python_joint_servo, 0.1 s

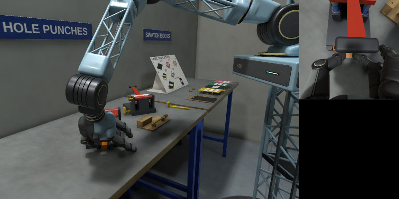R joints 10 68 40 95 -77 74 -112, 709 64 29, -2 -56 -83, -100 -4 5, 15, tips 0 -20 175, 30 95 176, 0 18 177, -30 103 173. Torso joints 614. Base. Camera 589 745 378, -6 -96 -26, -100 7 -1
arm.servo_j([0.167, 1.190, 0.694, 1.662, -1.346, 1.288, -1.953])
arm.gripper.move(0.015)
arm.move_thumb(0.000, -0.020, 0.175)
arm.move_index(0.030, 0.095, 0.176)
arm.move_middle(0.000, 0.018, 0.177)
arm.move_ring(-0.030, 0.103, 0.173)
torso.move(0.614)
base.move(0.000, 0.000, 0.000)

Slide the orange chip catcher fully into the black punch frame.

arm.servo_j([0.170, 1.194, 0.691, 1.650, -1.341, 1.289, -1.956])
arm.gripper.move(0.000)
arm.move_thumb(0.000, 0.004, 0.164)
arm.move_index(0.030, 0.094, 0.176)
arm.move_middle(0.000, -0.020, 0.157)
arm.move_ring(-0.030, 0.108, 0.171)
